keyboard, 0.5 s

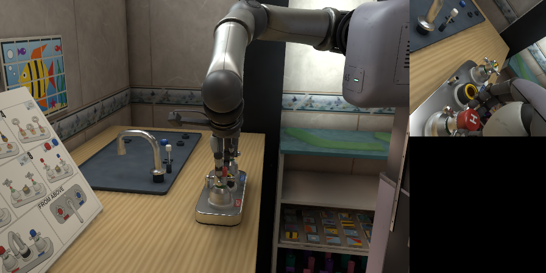R 36 289 726, 0 100 -1, 18 1 98, 28, tips 13 20 104, 20 61 105, 5 59 105, -8 34 49. Base. Camera 396, 0 29 96, 100 -1 0

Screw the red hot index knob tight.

> d5 q61 z8 thumb 0 -2 0 middle 0 2 0 ring 0 0 4
